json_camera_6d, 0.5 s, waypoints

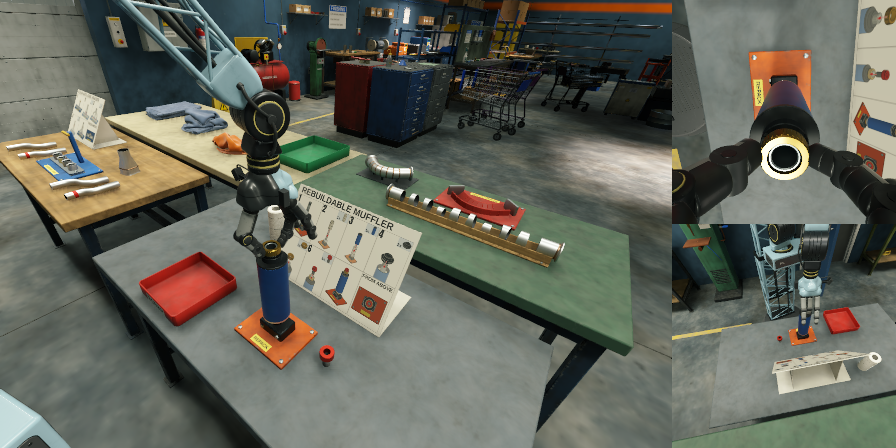R -143 43 679, -5 84 54, 68 -37 63, 34, tips 0 -29 175, 30 101 174, 0 28 177, -30 97 176. Base. Camera 702, 4 -84 -54
{"arm": {"position": [-0.143, 0.043, 0.679], "rotation": [-0.731, -0.397, 0.556, 0.681, -0.369, 0.632], "gripper": 0.034, "thumb": [0.000, -0.029, 0.175], "index": [0.030, 0.101, 0.174], "middle": [0.000, 0.028, 0.177], "ring": [-0.030, 0.097, 0.176]}, "base": [0.000, 0.000, 0.000]}

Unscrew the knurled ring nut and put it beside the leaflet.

{"arm": {"position": [-0.143, 0.043, 0.678], "rotation": [-0.974, 0.074, -0.213, -0.219, -0.532, 0.818], "gripper": 0.019, "thumb": [0.000, -0.002, 0.164], "index": [0.030, 0.097, 0.175], "middle": [0.000, -0.011, 0.159], "ring": [-0.030, 0.095, 0.176]}, "base": [0.000, 0.000, 0.000]}
